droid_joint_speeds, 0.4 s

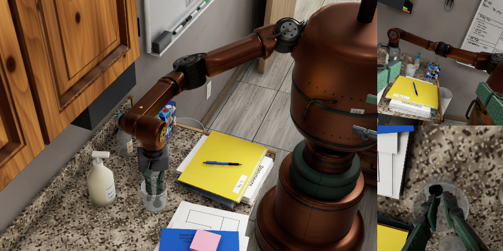R joints 60 60 -37 52 -111 94 -33, 680 -482 62, -1 -2 -100, 53 -85 1, 14. L joints 37 32 2 112 -64 79 -35, 443 63 397, -12 -99 -7, -99 11 8, 138. Torso joints 315. Camera 1582 31 1192, -71 -31 -63, -41 91 1

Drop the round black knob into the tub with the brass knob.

[-0.11, 0.04, 0.11, -0.06, 0.27, -0.12, -0.79, 0.84, 0.00, 0.00, 0.00, 0.00, 0.00, 0.00, 0.00, 0.00, 0.000]
